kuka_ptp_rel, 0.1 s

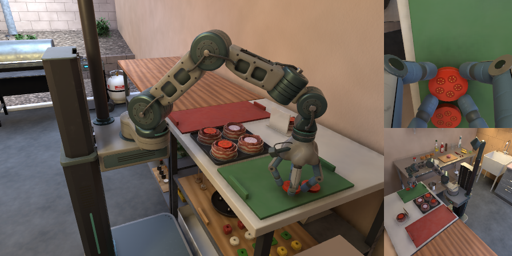R joints 85 -44 37 83 0 59 -86, 420 -460 45, 0 0 -100, 70 71 0, 47, tips 0 -33 157, 33 0 157, 0 33 157, -33 0 157. Torso joints 583. Base. Camera -99 -903 527, 35 83 -44, 92 -39 1

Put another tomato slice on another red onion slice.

PTP_REL {A1 -0.26, A2 -1.74, A3 -2.63, A4 2.68, A5 -0.01, A6 -0.02, A7 2.01}
GRIP(31.4)
